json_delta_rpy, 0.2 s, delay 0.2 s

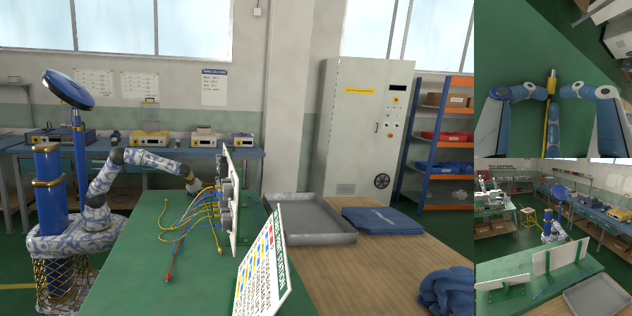R 631 50 10, 34 56 -76, 94 -12 33, 22, tips 0 -17 131, 17 10 133, -17 11 132. Base. Camera 638 -1567 647, 12 96 -24, 99 -11 4

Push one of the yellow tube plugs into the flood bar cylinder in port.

{"arm": {"grip": 0.19, "middle": {"middle_x": -0.2, "middle_y": -0.7, "middle_z": 1.0}}}
